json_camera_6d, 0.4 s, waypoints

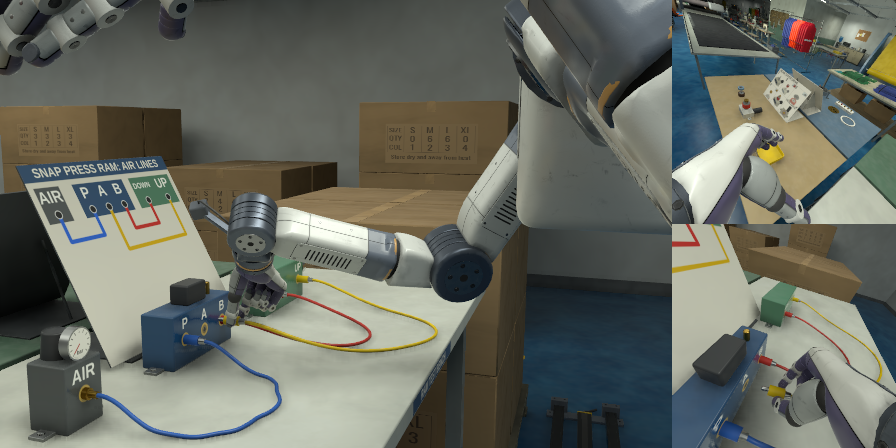R -166 155 1135, -37 89 26, 37 -12 92, 4, tips 15 34 124, 16 60 125, 7 45 64, -10 42 57, -22 42 52. L -135 -112 372, -55 60 58, 59 -21 78, 96, tips 15 12 123, 21 -106 124, 4 -106 125, -13 -107 122, -28 -104 102. Base. Camera 387, 0 -99 -14
{"right": {"position": [-0.166, 0.155, 1.135], "rotation": [-0.851, -0.439, 0.289, 0.373, -0.119, 0.920], "gripper": 0.004, "thumb": [0.015, 0.034, 0.124], "index": [0.016, 0.060, 0.125], "middle": [0.007, 0.045, 0.064], "ring": [-0.010, 0.042, 0.057], "little": [-0.022, 0.042, 0.052]}, "left": {"position": [-0.135, -0.112, 0.372], "rotation": [-0.587, -0.772, 0.243, 0.592, -0.205, 0.779], "gripper": 0.096, "thumb": [0.015, 0.012, 0.123], "index": [0.021, -0.106, 0.124], "middle": [0.004, -0.106, 0.125], "ring": [-0.013, -0.107, 0.122], "little": [-0.028, -0.104, 0.102]}, "base": [0.000, 0.000, 0.000]}

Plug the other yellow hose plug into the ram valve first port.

{"right": {"position": [-0.167, 0.176, 1.139], "rotation": [-0.819, -0.450, 0.356, 0.448, -0.115, 0.886], "gripper": 0.000, "thumb": [0.015, 0.040, 0.122], "index": [0.017, 0.055, 0.123], "middle": [0.007, 0.045, 0.064], "ring": [-0.010, 0.042, 0.057], "little": [-0.022, 0.041, 0.052]}, "left": {"position": [-0.134, -0.112, 0.372], "rotation": [-0.587, -0.772, 0.243, 0.593, -0.205, 0.779], "gripper": 0.096, "thumb": [0.015, 0.012, 0.123], "index": [0.021, -0.106, 0.124], "middle": [0.004, -0.106, 0.125], "ring": [-0.013, -0.107, 0.122], "little": [-0.028, -0.104, 0.102]}, "base": [0.000, 0.000, 0.000]}
